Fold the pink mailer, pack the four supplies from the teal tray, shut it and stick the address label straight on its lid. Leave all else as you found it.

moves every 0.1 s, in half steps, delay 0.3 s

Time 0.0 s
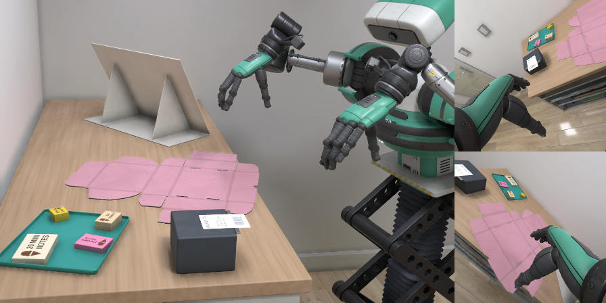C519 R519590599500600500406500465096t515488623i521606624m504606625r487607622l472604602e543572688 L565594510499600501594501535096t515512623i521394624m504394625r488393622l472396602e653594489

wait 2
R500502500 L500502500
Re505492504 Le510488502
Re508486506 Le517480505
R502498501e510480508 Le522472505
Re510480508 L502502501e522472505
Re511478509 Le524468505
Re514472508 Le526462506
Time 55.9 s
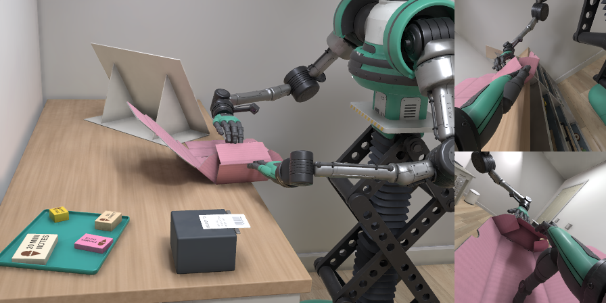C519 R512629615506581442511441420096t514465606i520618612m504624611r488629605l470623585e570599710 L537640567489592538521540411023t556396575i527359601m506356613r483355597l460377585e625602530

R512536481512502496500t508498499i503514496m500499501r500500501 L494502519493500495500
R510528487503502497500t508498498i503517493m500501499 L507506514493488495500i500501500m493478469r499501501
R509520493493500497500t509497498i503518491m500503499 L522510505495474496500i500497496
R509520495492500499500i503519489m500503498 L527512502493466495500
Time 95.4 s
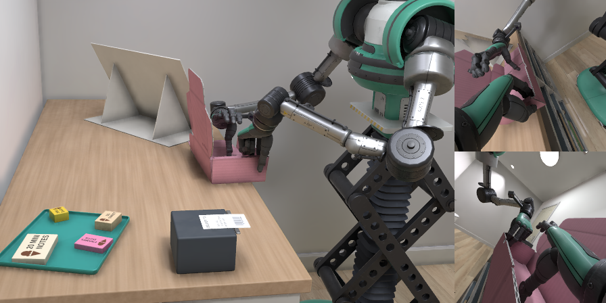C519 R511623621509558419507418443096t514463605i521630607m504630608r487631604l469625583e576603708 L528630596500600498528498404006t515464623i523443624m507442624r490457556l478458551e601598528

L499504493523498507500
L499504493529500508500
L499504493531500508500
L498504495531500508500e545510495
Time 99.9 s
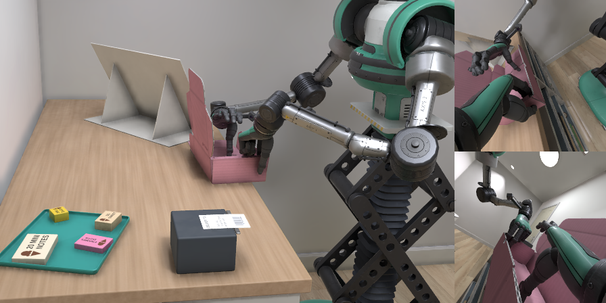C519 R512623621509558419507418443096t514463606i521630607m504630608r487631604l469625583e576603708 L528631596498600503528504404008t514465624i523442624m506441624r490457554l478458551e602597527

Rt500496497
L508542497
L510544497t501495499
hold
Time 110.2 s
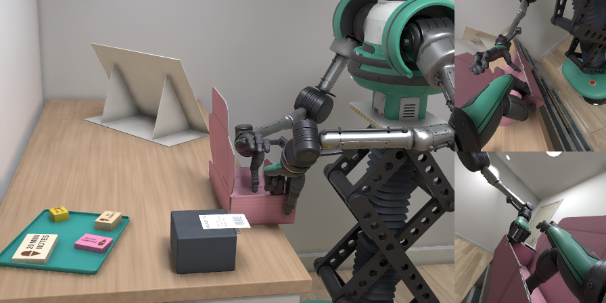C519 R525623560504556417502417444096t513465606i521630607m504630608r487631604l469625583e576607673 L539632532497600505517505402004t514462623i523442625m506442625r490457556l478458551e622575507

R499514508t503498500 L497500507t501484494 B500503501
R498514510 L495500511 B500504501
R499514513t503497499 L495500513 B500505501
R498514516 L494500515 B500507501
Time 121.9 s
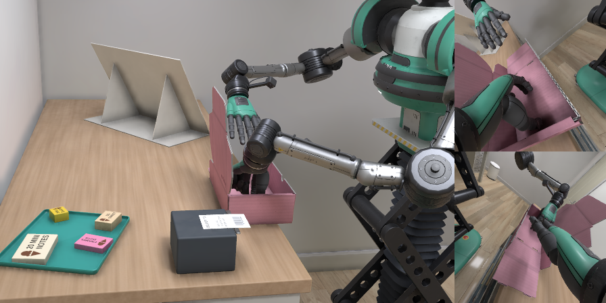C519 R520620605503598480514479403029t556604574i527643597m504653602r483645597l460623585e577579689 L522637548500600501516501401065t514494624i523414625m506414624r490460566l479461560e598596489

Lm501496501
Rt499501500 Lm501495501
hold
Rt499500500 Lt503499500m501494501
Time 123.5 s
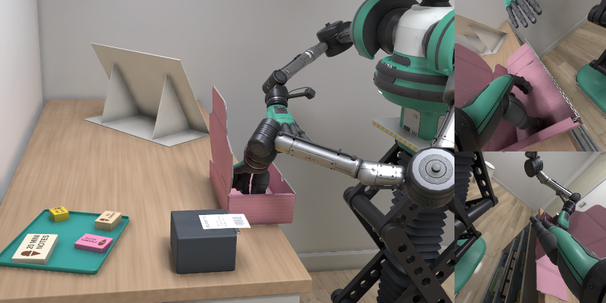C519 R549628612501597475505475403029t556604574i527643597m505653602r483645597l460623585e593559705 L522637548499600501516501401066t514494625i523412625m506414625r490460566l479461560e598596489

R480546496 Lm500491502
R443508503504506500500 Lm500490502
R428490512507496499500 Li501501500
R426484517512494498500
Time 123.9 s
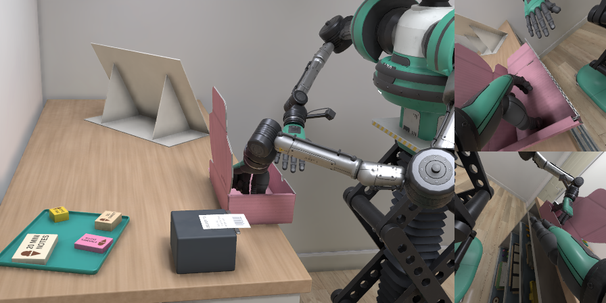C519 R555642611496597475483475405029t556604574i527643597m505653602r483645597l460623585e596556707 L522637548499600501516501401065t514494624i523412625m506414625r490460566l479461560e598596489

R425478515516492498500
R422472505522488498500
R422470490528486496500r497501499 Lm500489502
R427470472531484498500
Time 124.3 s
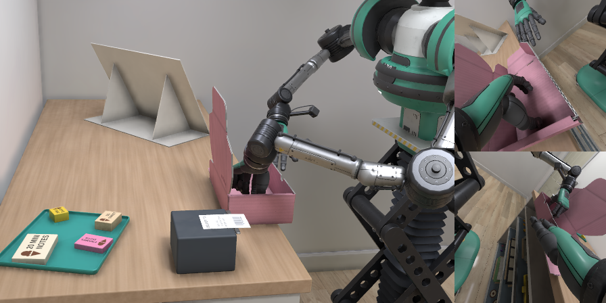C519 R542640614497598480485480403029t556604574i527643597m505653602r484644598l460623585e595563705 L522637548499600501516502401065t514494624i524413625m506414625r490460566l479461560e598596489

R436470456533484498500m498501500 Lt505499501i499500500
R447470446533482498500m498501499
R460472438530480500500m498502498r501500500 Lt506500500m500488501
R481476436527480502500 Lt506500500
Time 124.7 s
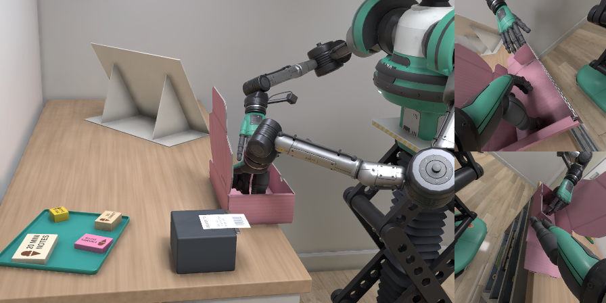C519 R528634612500600499496499400029t556604574i527643597m506652603r482645597l460623585e586575697 L522637548499600501516502401065t514494624i524413625m506414625r490460566l479461560e598596489

R505482441523480503500m500501499
R517486457516484502500 L506526500
R514494477508490501500i501502498 Li501500500
R500502506496500498500
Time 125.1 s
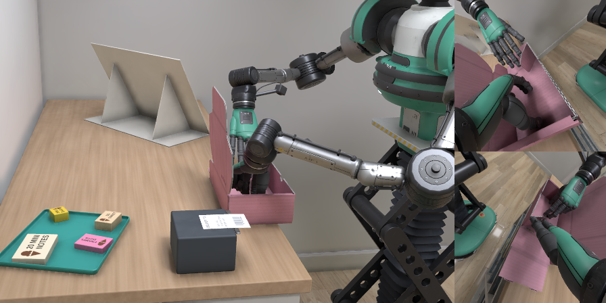C519 R522628601498598519509519402029t556604574i526642598m504654601r483645597l460623585e570583681 L522637548499600501516501401065t515493624i523413625m506413625r490460566l479461560e598596489

R483514541482512497500
R486524570471518497500 Lt506501501m500490502
R509534590465518496500
R510532601467514497500i500499501 Lm500491502
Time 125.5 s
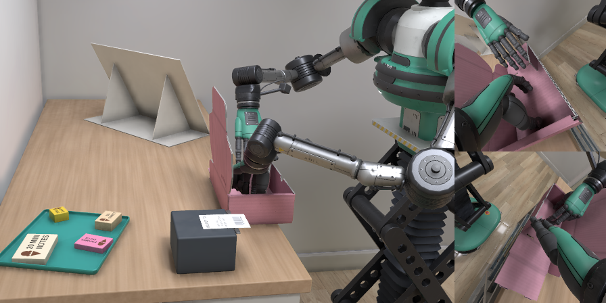C519 R524627597496597524514524404030t556604574i526644596m504654602r483645597l460623585e566584677 L522637548499600501516501401066t515493624i524413625m506412625r490460566l479461560e598596489

R481526609472510499500 Lm500492502
R451520599481508499500 Lt502498500i499502500m500498501
R442516567487506499500 Lt501491500i499505500m500504500r500500498l500500498
R434518529490504498500 Lt501485499i499508500m500508499r500500497
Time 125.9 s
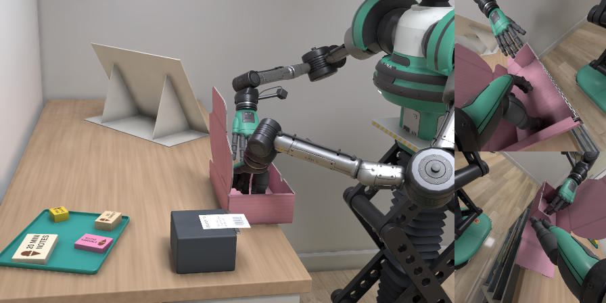C519 R524633616500600499502499400030t556604574i527644596m504654602r483645597l460623585e581578693 L522637548499600501516501401067t515494625i524413625m506411625r490460566l479461560e598596489

R414522499489504500500 Lt501483499m500508499l501500497
R388528482487504501500e431546426 Lt502486500i500505500m500507500r500500497
R372532474485506500500 Lt502492500i500503500m500501500r500500497l501499497
R394526459487504499500 Lt501497500i501502500m500498500
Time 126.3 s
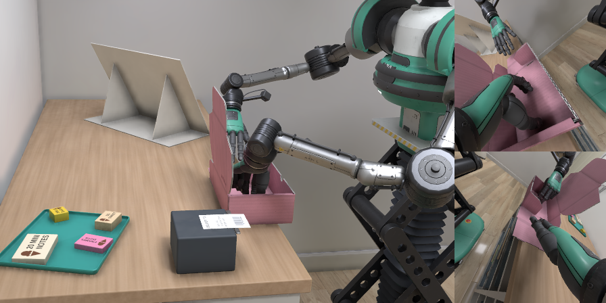C519 R511637627500599489498489401030t556604574i527643597m504654602r483645597l460623585e583577694 L522637548499600501516501401063t514493624i523415625m506414625r490460564l479461558e598596489

R447516435494496500500 Lt501499500i501500500m500497500r500500497l500500498
R502504436 Lt501500500r500499498l500499498
R543498464501502503500 Lt501501501i500499501m500497501l500499500
R568496491506514502500 Lt500502501r499499501l500500501
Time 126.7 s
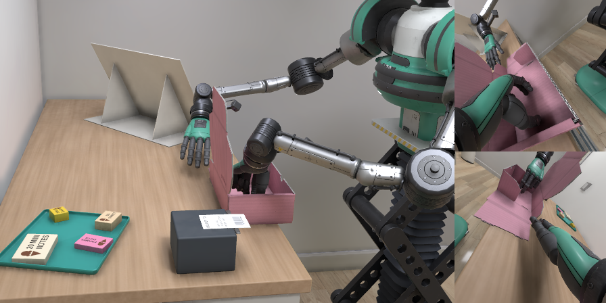C519 R490642621500598479495479402030t556604574i527643597m504654602r483645597l460623585e568586677 L522637548500600501516501401057t514489624i523415625m506418624r490460561l479460555e598596489

R587490493511528500500 Lt500503501m500497501r499500502l500501502
R593482478519540497500 Li500498500r500500503l500501502
R595476459524546495500i502500500 Lt501503500l500501502
R587466441527546492500i503500500e526484526 Lr500500502
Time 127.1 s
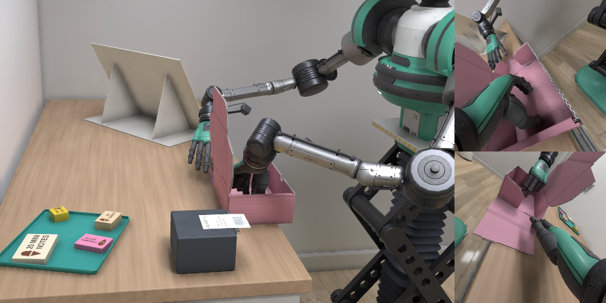C519 R499641614498598481491481402030t556604574i525644597m504654602r483645597l460623585e572587679 L522637548500600501516501401058t514489624i523416626m506416625r490459560l479460554e598596489

R574458429529542488500e500512489 Ll500500502
R558452422529540486500i503500500 Lr500501502
R541452420528540484500
R529456414526538485500i500500499 Lr500500501
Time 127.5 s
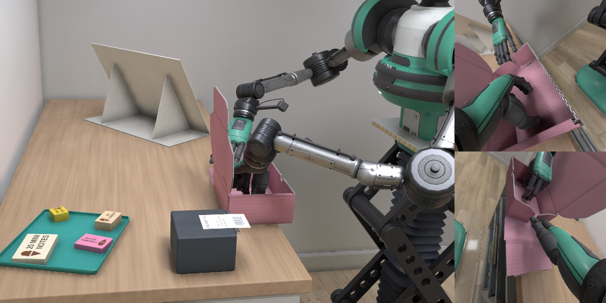C519 R518636607500600499460499408029t556604574i526643597m504654602r483645597l460623585e582582691 L522637549500600501516501401058t514489624i523416625m506415625r490459563l478461557e598596489

R511470414521532487500i499500500m502501498
R502482425513524490500
R497494455507512494500
R495500502501500498500
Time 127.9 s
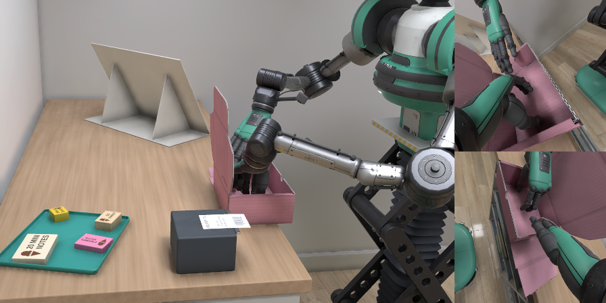C519 R528627591513598516439520424029t556604574i528643597m503653603r483645597l460623585e575589679 L522637549500600501516501401058t514489624i523416625m506415625r490460564l478460558e598596489

R492506562494490504500 Lt501504500
R484512602487486510500m499499501r499500500
R473524612481490516500
R482532601475492518500m499500500
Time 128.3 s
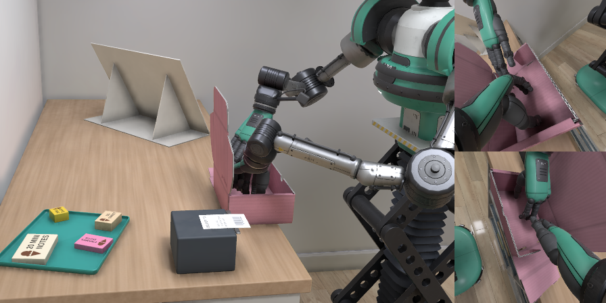C519 R528626586517597519435525428029t556604574i527643597m505653601r483645597l460623585e569593668 L522637548500600501516501401059t514489624i523416625m506415625r490460564l478460558e598596489

R521530580475488518500
R559522563475484518500
R576518553473480517500
R567514543477482514500
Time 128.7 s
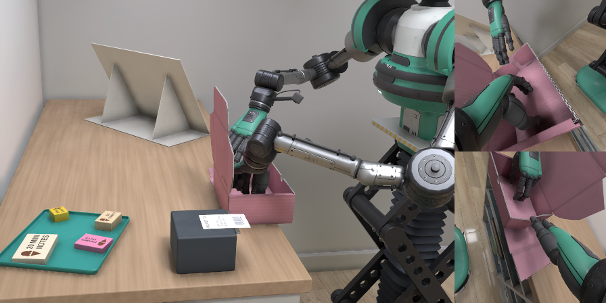C519 R524630605507600507438510422029t556604574i527643597m504653602r482645597l460623585e583583690 L522637549500600501516501401059t514490624i523416625m506415625r490460564l478460558e598596489

R536508523486490507500
R510504506
hold
hold
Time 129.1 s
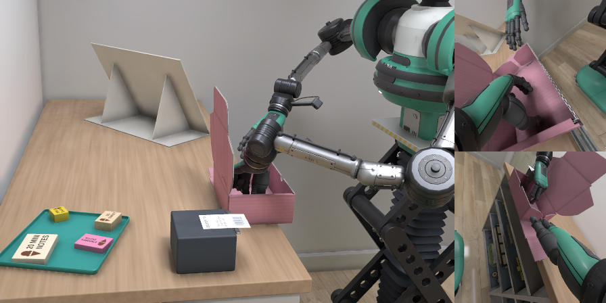C519 R538634617493599489448487415029t556604574i527643597m504653602r482645597l460623585e595558706 L522637549500600501516501401059t514490624i523416625m506415625r490460564l478460558e598596489

R496500498500500500500
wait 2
Re508510501
R499502497
Re518526499
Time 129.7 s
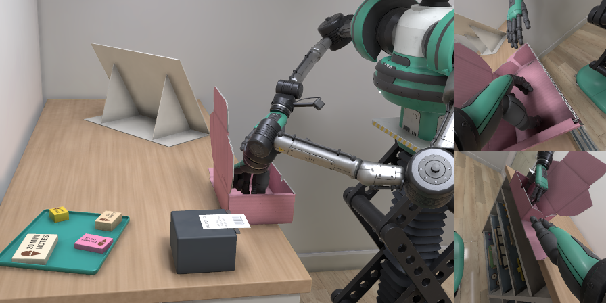C519 R538634617493599488449486415029t556604574i527643597m504653602r482645597l460623585e595554707 L522637549500600501516501401059t514490624i523416625m506415625r490460564l478460558e598596489

Re527534498
R498500499e536546495
Re541554491
Re547564485
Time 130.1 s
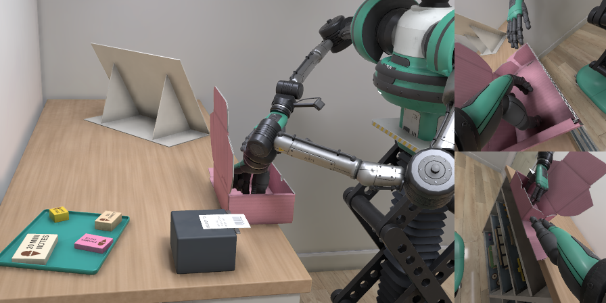C519 R538634616493599488449486415029t556604574i527643597m504653602r482645597l460623585e596557707 L522637549500600501516501401059t514490624i523416625m506415625r490460564l478460558e598597489

Re553574476
Re554578468
Re545566469
hold
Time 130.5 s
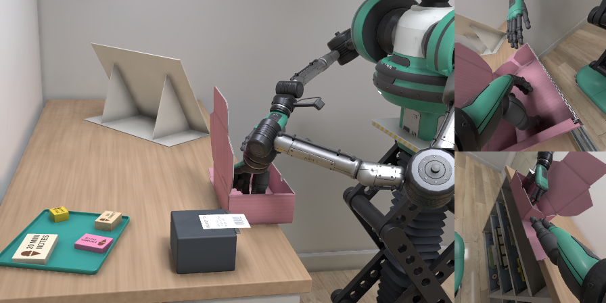C519 R538634617493599488449486415029t556604574i527643597m504653602r482645597l460623585e605567705 L522637549500600501516501401059t514490624i523416625m506415625r490460564l478460558e598596489

hold
hold
R533522515490492504500e559500494
R567544532479486509500e604484495
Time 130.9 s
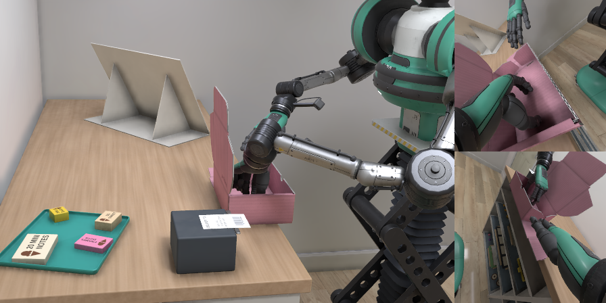C519 R538634617493599488449486415029t556604574i527643597m504653602r482645597l460623585e613579700 L522637549500600501516501401059t514490624i523416625m506415625r490460564l478460558e598597489

R584554543476486512500e613474492
R573550538478488511500e593484484
R551552523484496508500e572506471
R531554504489504506500
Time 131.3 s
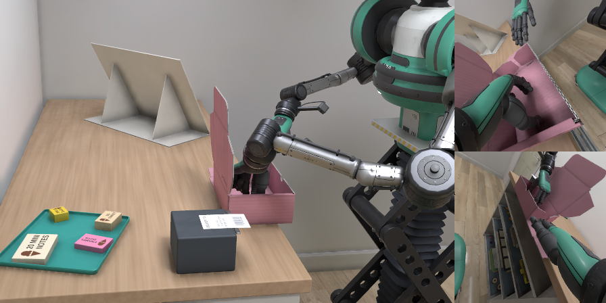C519 R544638619491598481453479414029t556604574i527643597m504653602r482645597l460623585e623578699 L522637549500600502516501401059t515490624i523416625m506415625r490459564l478460558e598596489

R519568486491512505500
R512582475491518505500
R499568471494516504500
R481540473497510503500
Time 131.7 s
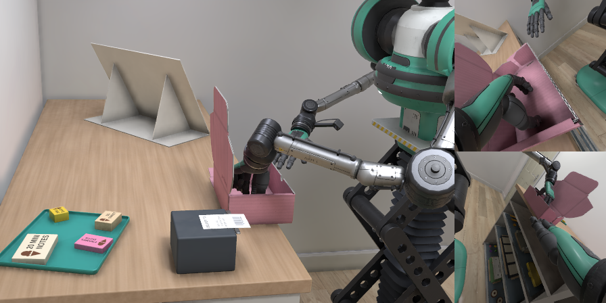C519 R555648624484594468458465417029t556604574i527643597m504653602r482645597l460623585e639578694 L522637549500600502516502401059t514490624i523416625m506415625r490460564l478460558e598596489

R448512474
R421494476
R427464488503494497500
R455438503509486495500
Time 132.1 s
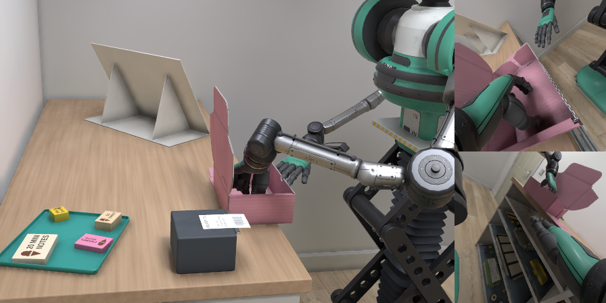C519 R555661619478591466451460423029t556604574i527643597m504653602r482645597l460623585e643588685 L522637549500600501516502401059t514489624i523416625m506415625r490460564l478460558e598596489

R463430511509464495500
R447440508505442498500m499500500
R429448499501426498500e369534487
R425454482499422497500m499502498e366564441
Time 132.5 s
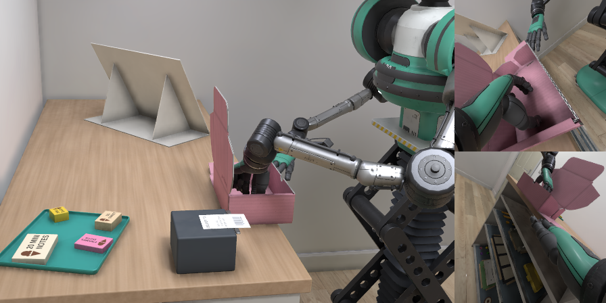C519 R544655617481593467453462420029t556604574i527643597m505652603r482645597l460623585e630590689 L522637549500600501516501401059t514490624i523416625m506415625r490460564l478460558e598596489

R442460461496436498500m499503497e391566423
R467470448496460498500e424542438
R490484457498480499500m499506494e462520467
Rm499507493
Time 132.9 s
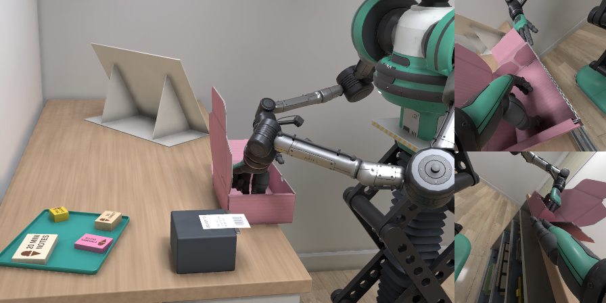C519 R535646617495594466487465407027t556604574i527643597m505649606r482645597l460623585e607594688 L522637549500600502516502401059t514490624i523416625m506416625r490460564l478460558e598596489

R501504513498506499500m500507492
R506514539498516499500m500508491
R514530551500528500500m500506492
R521540550502536501500
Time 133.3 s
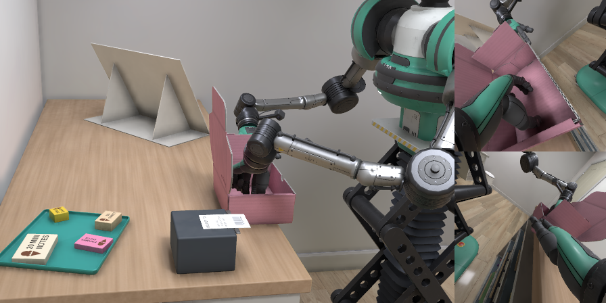C519 R529641610504594465512465407027t556604574i527643597m504649606r482645597l460623585e597600680 L522637549500600501516501401059t514490624i523416625m506415625r490460564l478460558e598596489

R520510562513534499500m500503496
R510460582530528495500m500499502
R501424593540524493500m500496506
R499418592542522493500m500496505
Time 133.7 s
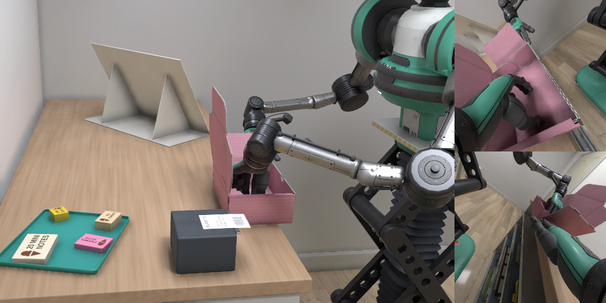C519 R531646619498593464495464407031t556604574i527643597m504657597r482645597l460623585e608598684 L522637549500600501516501401059t514490624i523416625m506415625r490459564l478460558e598596489

R500442563530514495500
R499474528
Rm500501498
Rm500501498
